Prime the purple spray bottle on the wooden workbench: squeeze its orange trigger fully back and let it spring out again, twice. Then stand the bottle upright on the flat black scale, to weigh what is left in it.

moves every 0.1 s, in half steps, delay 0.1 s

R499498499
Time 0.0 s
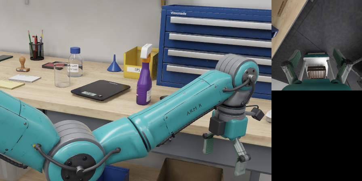C518 R559597412500600500547500412096

R490494513501500496500
R477486534506500489500
R461480557509500480500
R451476576510500476500
R446474583512502475500
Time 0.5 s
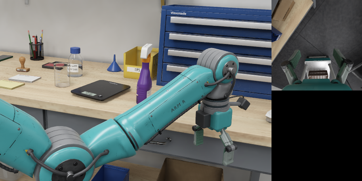C518 R552594422511599505547499412096

R443474582513502473500
R442472581515500472500
R442472581515500472500
R442472581515500472500
R439472581513500473500
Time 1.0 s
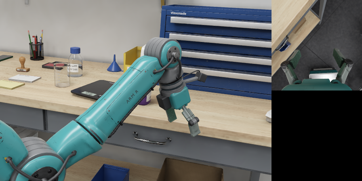C518 R537587445536592517546498411096

R439470581513502473500
R441470580515500472500
R439470578515500472500
R438470577516500473500
R438468577516500473500
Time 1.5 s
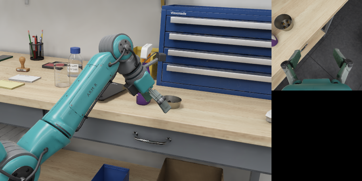C518 R520579468559576528545498411096

R438468577515500472500
R441468580516500471500
R442468581516498471500
R446466583516498471500
R452462585518500469500
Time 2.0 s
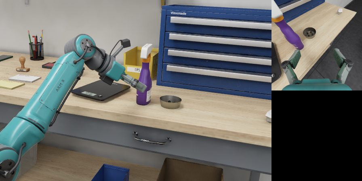C518 R504571491576553537545499410096

R462462587516500471500
R470464587516500471500
R480468575515498475500
R486476555510498482500
R494484531506500489500
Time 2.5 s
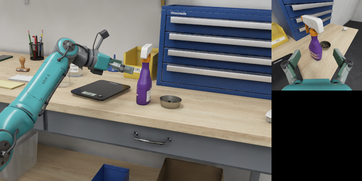C518 R495562514587526543544500410096

hold
hold
R500496497
hold
hold
R500494494
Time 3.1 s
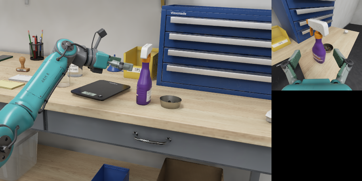C518 R495561517587523543544500410096

hold
R501496496
R500496497
hold
R501496499
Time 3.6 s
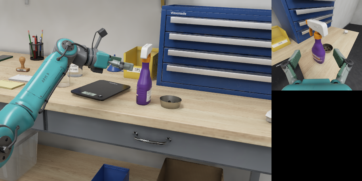C518 R495561517587523543544500410096

R520492500500498500500
R540488504
R551494509500498500500
R551502518
R546504519
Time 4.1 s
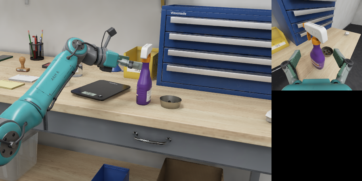C518 R504560519587523544545500411096

R541506519
R534506515
R527504510
R514500506
hold
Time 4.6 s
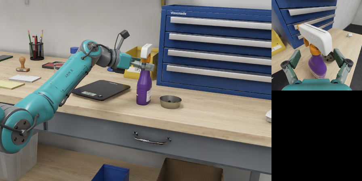C518 R514562524587523544545500411096

hold
R500496497501500499460
R500496497501500499460
R497496497500500500460
R497496497
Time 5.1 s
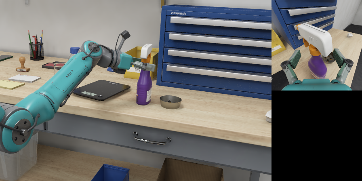C518 R514563524587522544545500411093

R499496499500500500460
R500496497500500500460
R500496497500500500463
hold
hold
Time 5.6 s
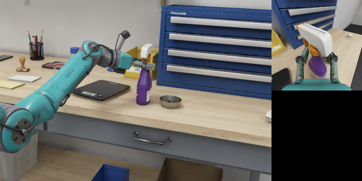C518 R514563524587522544545500411043

hold
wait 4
R497498497
hold
hold
hold
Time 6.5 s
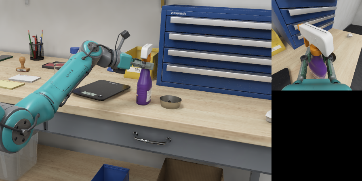C518 R514562524587522544545499411031

R497490497501490501500
R497486497501480501500
R500486497500474500500
R500490497501472499500
R500498497501476499500
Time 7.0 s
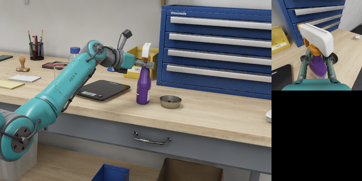C518 R514562524579523557559500419031

R500500497501482499540
R497498497501490499540
R499498496500498500540
R500500497500500500540
R500498497500500500540
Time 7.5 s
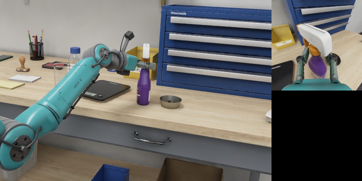C518 R514562524572522566567500426058

R500498497500500500529
hold
hold
hold
hold
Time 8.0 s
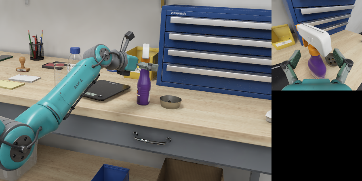C518 R514563524572522566567500426096

R496496501500510500500
R494496503500518500500
R494494506501526499500
R496494507501532499500
R496492507500534497500
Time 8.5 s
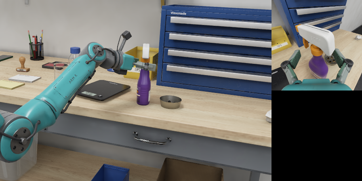C518 R513562525581522554555500417096

R497492506500536497500
R499492504501536499500
R501492504501534499500
R501494501500534500500
R503492500500532500476
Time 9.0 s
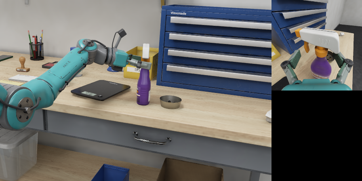C518 R514562527595520524525500403096

R501492499501524499500
R500494497500516500500
R500496494500510500500
hold
R500498497500500500500
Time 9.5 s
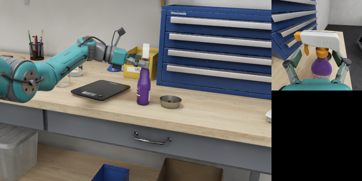C518 R514561527598519507507500400085

R500496497500498500460
R500496497
hold
hold
R499498499501500501530
